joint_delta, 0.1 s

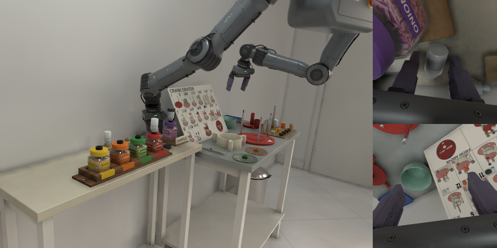R joints 17 0 -24 92 2 -93 22, 546 -85 1051, 28 0 -96, 0 100 0, 94. L joints 24 24 2 39 -50 -40 27, 527 399 845, 23 -23 -95, 11 97 -21, 44. Torso joints 647. Base. Camera -638 964 1220, 82 -52 -24, -52 -85 7

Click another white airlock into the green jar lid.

L499500500503500499501460 B500500500
